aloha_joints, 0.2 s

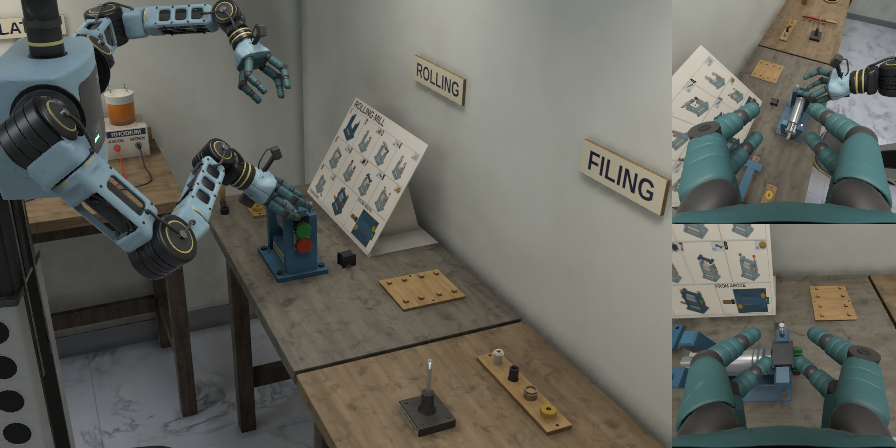R joints 36 4 -71 97 -10 -78 153, 503 100 977, 78 17 -60, 22 -98 0, 48, tips 19 -32 131, 19 32 131, -19 19 131, -19 -21 131. L joints 47 95 -41 111 -50 59 -138, 468 305 1180, 40 -64 -65, -84 -54 2, 50, tips 19 33 131, 19 -33 131, -19 -33 131, -19 32 131. Torso joints 789. Base. Camera 386 -1447 1681, 12 89 -44, 99 -13 0
[0.826, 1.658, -0.713, 1.942, -0.868, 1.025, -2.402, 0.44, 0.019, 0.033, 0.131, 0.019, -0.033, 0.131, -0.019, -0.033, 0.131, -0.019, 0.032, 0.131, 0.637, 0.073, -1.237, 1.690, -0.182, -1.363, 2.668, 0.43, 0.019, -0.032, 0.131, 0.019, 0.032, 0.131, -0.019, 0.019, 0.131, -0.019, -0.021, 0.131, 0.789, 0.000, 0.000, 0.000]

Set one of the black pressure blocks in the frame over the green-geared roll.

[0.798, 1.502, -0.709, 2.026, -1.268, 0.948, -1.929, 0.45, 0.019, 0.033, 0.131, 0.019, -0.033, 0.131, -0.019, -0.033, 0.131, -0.019, 0.033, 0.131, 0.598, 0.215, -1.222, 1.950, -0.144, -1.456, 2.615, 0.42, 0.019, -0.032, 0.131, 0.019, 0.032, 0.131, -0.019, 0.017, 0.130, -0.019, -0.017, 0.130, 0.789, 0.000, 0.000, 0.000]
